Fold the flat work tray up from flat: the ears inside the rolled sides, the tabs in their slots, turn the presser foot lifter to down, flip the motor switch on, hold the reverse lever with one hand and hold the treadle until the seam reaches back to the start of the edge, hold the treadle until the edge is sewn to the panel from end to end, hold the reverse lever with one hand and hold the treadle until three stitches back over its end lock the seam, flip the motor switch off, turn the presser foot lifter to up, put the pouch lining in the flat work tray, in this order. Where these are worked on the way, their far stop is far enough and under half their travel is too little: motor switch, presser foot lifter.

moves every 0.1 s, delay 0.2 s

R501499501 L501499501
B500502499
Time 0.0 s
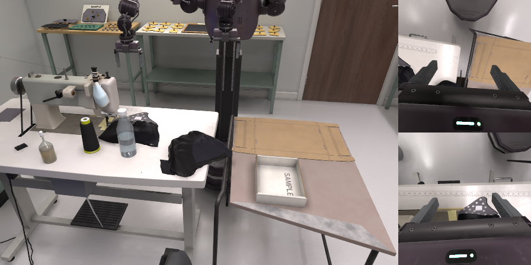C533 R413642624500600500600500492110e425539691 L533623604500600500600500492110e594511636

B499507497
B499514494
B498521490
B497528487
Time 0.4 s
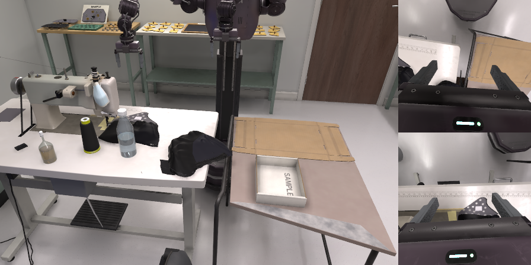C533 R413643625501600500600499491110e426539691 L534623604501600500600499491110e595511636

B497534484
B497540482
B496545479
B496550477
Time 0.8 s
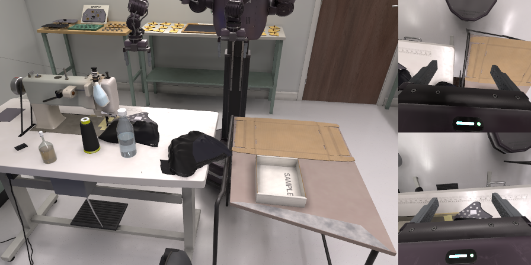C533 R424642631500600500599500487110e438539696 L544623605500600500599500487110e605510634

B496555475
L502500501 B495559473
B495563470
B495566469
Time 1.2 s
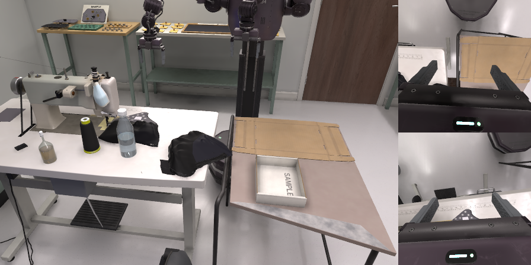C533 R442642640500600500598500480110e460539703 L560623605500600500598500480110e622511630

B495568469
B495570468
B495571467
B495571467
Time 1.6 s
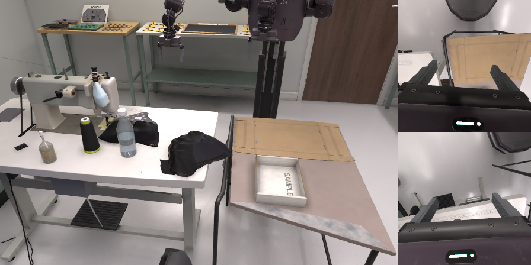C533 R467642650500600500596500470110e490539711 L581623604500600500596500471110e644511623

B494570467
B494570467
B495568468
B496566470
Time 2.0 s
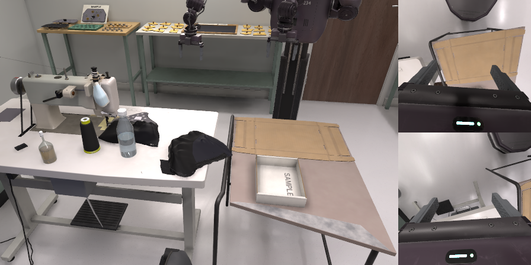C533 R494642657500600500592500461110e523539716 L603623600500600500592500461110e667511612

B495563471
B495559472
B496555474
B496550477
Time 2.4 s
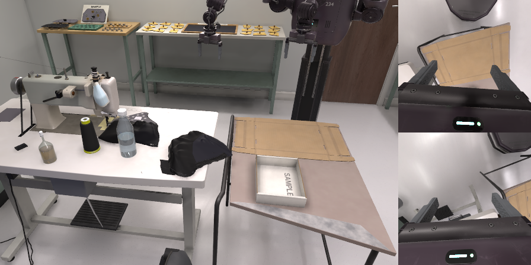C533 R520642662500600500588500452110e554539717 L622623595500600500588500453110e688511601

B496545479
B496540482
B497534484
B498528487
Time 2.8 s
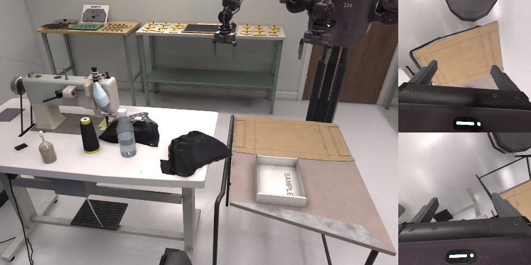C533 R539642664500600500584500446110e578539717 L637623590500600500585500447110e703511591

B498521490
B498514494
B499507497
hold
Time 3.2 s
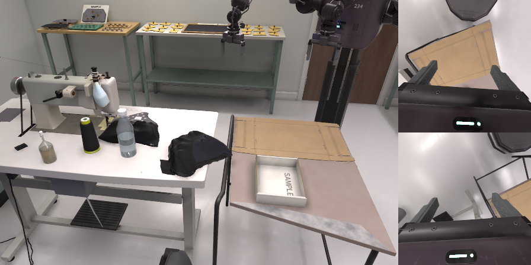C533 R550642664500600500582500443110e593539715 L645623586500600500582500443110e712511584

hold
hold
hold
hold
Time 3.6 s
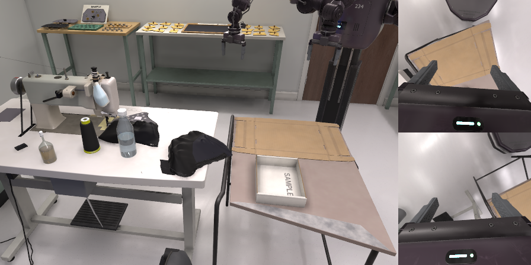C533 R550643664500600500582500443110e594539715 L644623586500600500582500443110e712511584

R507506485492490500490 L506498490501488499500
R510514470484481499500 L507497481502477498500
R510517462482477499500 L505498478503473497500
R507516457483476501500 L504500479503473496500
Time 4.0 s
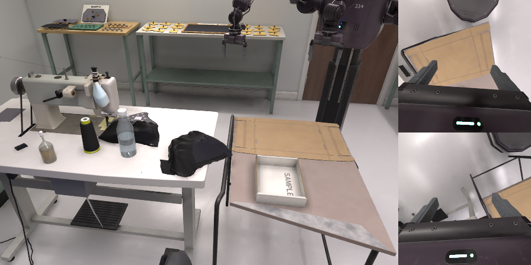C533 R552645658502599489589493456105e594541717 L646622582502600502591499458110e714512580

R507514453483476502500 L504501479503473495500
R509511451483476503500 L505502480503473495500
R512508449484476505500 L506503480502473495500
R513505448485477507500 L507503481502474495500e498515481
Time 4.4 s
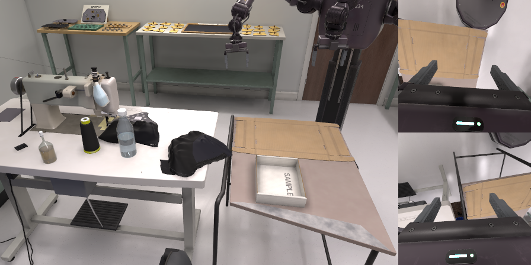C533 R555652640508594468599488489100e590549717 L647623574506600507600494493110e714515575

R514503455487480506500 L507503484502478495500e498515481
R513501463490483506500 L507503487502481495500
R513500467491484506500e497570494 L507503488501482495500e498512488
R519501464491481507500 L508504487501480494500e499516484
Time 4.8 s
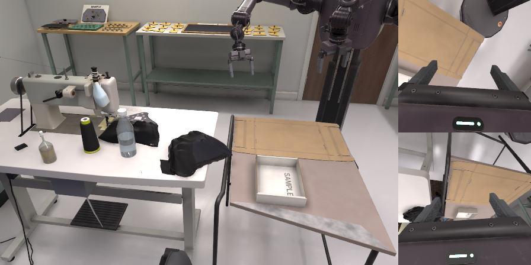C533 R560654616514586451596499527100e583573715 L650625565511598515593485533110e715521566

R526501457490476509500 L510506484502476493500
R531501454491474511500 L511507482502474493500e499518484
R533502457492474512500 L511507483502474493500e500520483
R534502462493474512500 L511508485502474493500e500519485
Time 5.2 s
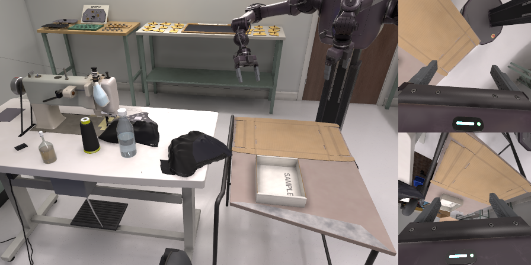C533 R570655599521581446581517556100e583597706 L653627558514597522574475562110e715528559

R534502467494474512500 L511509487502474492500
R534502472495474513500 L510510489501473492500
R534503476495474513500 L509511489501473493500
R533504479496475513500 L508512488501474493500
